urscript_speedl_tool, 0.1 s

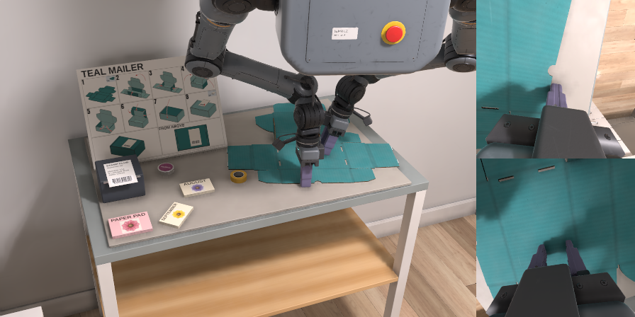R 274 989 1583, -29 96 -1, -3 0 100, 40. L 197 994 1397, 1 99 -12, 9 -12 -99, 0. Base. Camera 1016, 0 55 84, 100 0 0

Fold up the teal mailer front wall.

speedl(in_tool([0.000, 0.000, 0.000, 0.00, 0.00, 0.00]), a=5) # right
rq_move(145) # right
speedl(in_tool([0.006, -0.031, -0.003, -0.01, 0.13, 0.03]), a=5) # left
rq_move(255) # left
set_base([0.000, 0.000, 0.00])
